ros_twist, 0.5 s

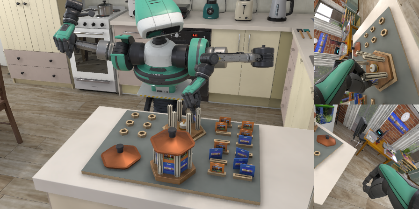R 399 -325 287, 0 0 -100, 99 -12 0, 0, tips 13 40 123, 18 51 125, 6 44 68, -10 41 60, -22 40 55. L 460 251 103, 30 30 -90, -55 83 9, 0, tips 16 -38 125, 17 -51 126, 6 -45 66, -10 -42 58, -22 -40 53. Base. Camera 1543 412 718, -85 -25 -47, -27 96 -3

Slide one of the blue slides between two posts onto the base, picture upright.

right_twist: {linear: {x: 0.000, y: 0.000, z: 0.000}, angular: {x: 0.00, y: 0.00, z: 0.00}}
right_gripper: {position: 0.000}
right_thumb: {thumb_x: 0.000, thumb_y: 0.000, thumb_z: 0.000}
right_index: {index_x: 0.000, index_y: 0.000, index_z: 0.000}
right_middle: {middle_x: 0.000, middle_y: 0.000, middle_z: 0.000}
right_ring: {ring_x: 0.000, ring_y: 0.000, ring_z: 0.000}
right_little: {little_x: 0.000, little_y: 0.000, little_z: 0.000}
left_twist: {linear: {x: 0.000, y: 0.000, z: -0.026}, angular: {x: 0.00, y: 0.00, z: 0.00}}
left_gripper: {position: 0.001}
left_thumb: {thumb_x: -0.003, thumb_y: 0.025, thumb_z: 0.007}
left_index: {index_x: -0.003, index_y: -0.015, index_z: 0.005}
left_middle: {middle_x: 0.000, middle_y: 0.000, middle_z: 0.000}
left_ring: {ring_x: 0.000, ring_y: 0.000, ring_z: 0.000}
left_little: {little_x: 0.000, little_y: 0.000, little_z: 0.000}
cmd_vel: {linear: {x: 0.000, y: 0.000}, angular: {z: 0.000}}
